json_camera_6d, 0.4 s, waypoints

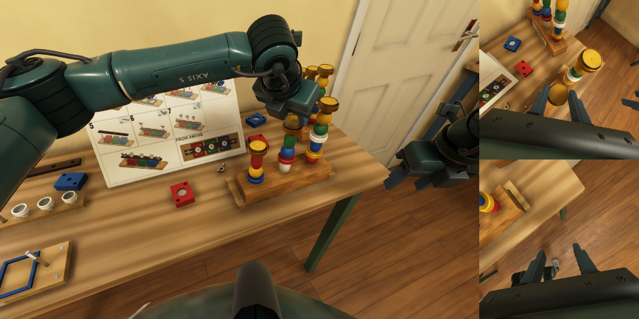R 343 50 463, 2 52 86, 100 3 -4, 53. L 119 -94 491, 36 28 89, 79 41 -46, 37. Base. Camera 502, 0 -72 -70
{"right": {"position": [0.343, 0.050, 0.463], "rotation": [0.045, -0.855, 0.517, 0.999, 0.030, -0.038], "gripper": 0.053}, "left": {"position": [0.119, -0.094, 0.491], "rotation": [0.496, -0.865, 0.071, 0.788, 0.414, -0.456], "gripper": 0.037}, "base": [0.000, 0.000, 0.000]}

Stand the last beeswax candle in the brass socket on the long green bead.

{"right": {"position": [0.344, 0.050, 0.463], "rotation": [0.045, -0.855, 0.517, 0.999, 0.030, -0.038], "gripper": 0.053}, "left": {"position": [0.119, -0.090, 0.495], "rotation": [0.496, -0.866, 0.070, 0.788, 0.414, -0.455], "gripper": 0.035}, "base": [0.000, 0.000, 0.000]}
